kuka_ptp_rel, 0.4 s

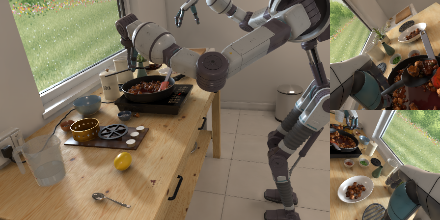R joints 73 57 -21 106 80 -92 -2, 682 -366 1214, 0 0 -100, 82 58 -1, 119, tips 21 -14 152, 30 130 154, 6 130 155. L joints 82 46 -40 85 84 -80 -39, 818 299 1103, 12 5 -99, -46 89 -1, 13, tips 22 -39 153, 30 -71 155, 6 -73 154. Torso joints 497. Base. Camera 211 1469 1461, 33 -84 -43, -94 -32 -10

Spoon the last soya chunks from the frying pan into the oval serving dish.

R: PTP_REL {A1 -0.01, A2 -0.02, A3 -0.01, A4 -0.08, A5 -0.01, A6 0.02, A7 -0.06}
L: PTP_REL {A1 -0.68, A2 1.00, A3 -0.09, A4 2.40, A5 -2.63, A6 1.03, A7 6.81}
L: GRIP(0.0)
